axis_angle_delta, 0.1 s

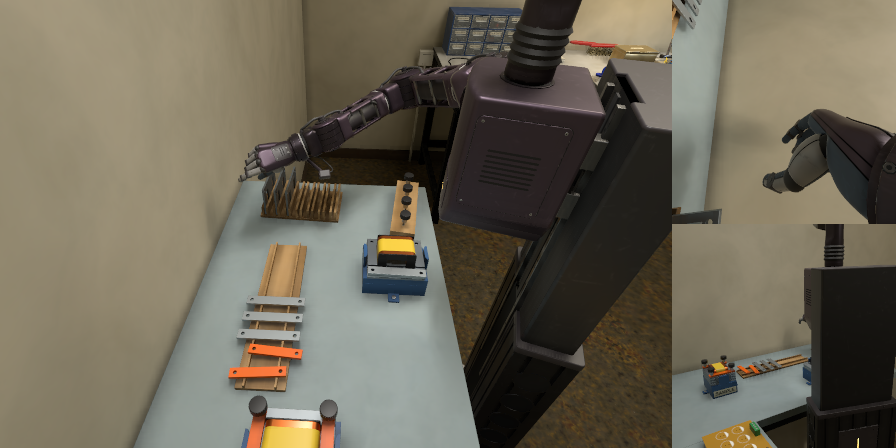R 551 -59 158, 74 6 -67, 28 88 39, 31, tips 12 9 105, 12 69 105, 5 36 62, -8 34 56, -18 33 50. Base. Camera 115 569 662, 26 -71 -66, -94 -35 1

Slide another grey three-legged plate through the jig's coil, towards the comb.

position: -1.4 -3.0 1.6; rotation: -0.07 -0.71 0.70 15.7; gripper: 3.1; thumb: 0.0 0.0 0.0; index: 0.0 0.0 0.0; middle: -0.1 0.0 0.0; ring: 0.0 0.0 0.0; little: 0.0 0.0 0.0
base: 0.0 0.0 0.0
